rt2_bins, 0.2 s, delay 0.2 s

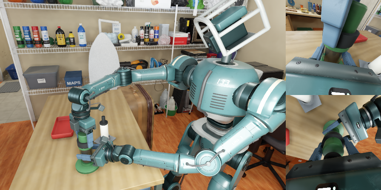R 600 -213 136, 1 0 -100, -29 96 -1, 65. L 607 -224 72, 62 -76 -20, -78 -63 0, 55. Base. Camera 745 404 628, -53 -74 -42, -82 57 2

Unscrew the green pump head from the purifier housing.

0 128 128 128 128 128 128 127 128 128 128 128 128 128 150 128 128 128
